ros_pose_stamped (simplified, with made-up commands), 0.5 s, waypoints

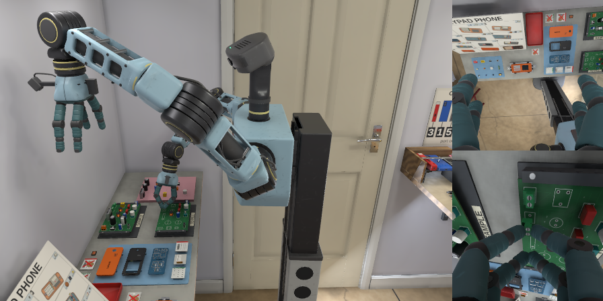R 413 -182 45, 16 35 -92, -98 -7 -20, 4, tips 19 -9 130, 19 10 131, -19 7 131, -19 -5 131. L 455 296 534, 0 0 -100, 0 -100 0, 112, tips 19 66 131, 19 -66 131, -19 -66 131, -19 66 131. Base. Camera 103 998 813, 4 -91 -41, -100 -5 0
right_pose: {position: {x: 0.4131, y: -0.1816, z: 0.0454}, orientation: {x: -0.729, y: 0.656, z: 0.059, w: 0.189}}
right_gripper: {position: 0.0036}
right_thumb: {thumb_x: 0.0185, thumb_y: -0.0094, thumb_z: 0.1304}
right_index: {index_x: 0.0186, index_y: 0.0104, index_z: 0.1308}
right_middle: {middle_x: -0.0186, middle_y: 0.0068, middle_z: 0.1305}
right_ring: {ring_x: -0.0186, ring_y: -0.0046, ring_z: 0.1305}
left_pose: {position: {x: 0.4546, y: 0.2960, z: 0.5340}, orientation: {x: 1.000, y: 0.000, z: 0.000, w: 0.001}}
left_gripper: {position: 0.1117}
left_thumb: {thumb_x: 0.0186, thumb_y: 0.0661, thumb_z: 0.1310}
left_index: {index_x: 0.0186, index_y: -0.0661, index_z: 0.1310}
left_middle: {middle_x: -0.0186, middle_y: -0.0661, middle_z: 0.1310}
left_ring: {ring_x: -0.0186, ring_y: 0.0661, ring_z: 0.1310}
base: {forward: 0.0000, left: 0.0000, turn_left: 0.000}

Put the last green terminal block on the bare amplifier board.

right_pose: {position: {x: 0.4127, y: -0.1812, z: 0.0429}, orientation: {x: -0.730, y: 0.654, z: 0.062, w: 0.189}}
right_gripper: {position: 0.0000}
right_thumb: {thumb_x: 0.0185, thumb_y: -0.0027, thumb_z: 0.1276}
right_index: {index_x: 0.0186, index_y: -0.0010, index_z: 0.1262}
right_middle: {middle_x: -0.0186, middle_y: -0.0035, middle_z: 0.1255}
right_ring: {ring_x: -0.0186, ring_y: 0.0061, ring_z: 0.1249}
left_pose: {position: {x: 0.4543, y: 0.2959, z: 0.5341}, orientation: {x: 1.000, y: 0.000, z: 0.000, w: 0.001}}
base: {forward: -0.0001, left: 0.0000, turn_left: 0.000}
